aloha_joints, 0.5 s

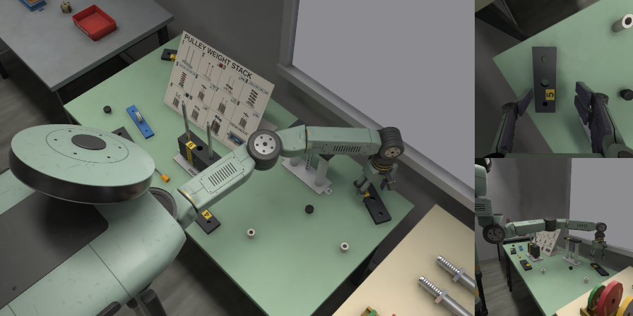R joints -1 97 103 45 74 86 72, 866 -255 88, -2 -2 -100, -90 43 1, 75. Torso joints 616. Base. Camera 15 -546 1418, 39 42 -82, 73 -69 -1
[-0.016, 1.693, 1.794, 0.791, 1.297, 1.500, 1.263, 0.62, 0.616, 0.000, 0.000, 0.000]

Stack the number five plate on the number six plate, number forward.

[0.103, 1.627, 1.822, 0.578, 1.332, 1.484, 1.358, 0.62, 0.616, 0.000, 0.000, 0.000]
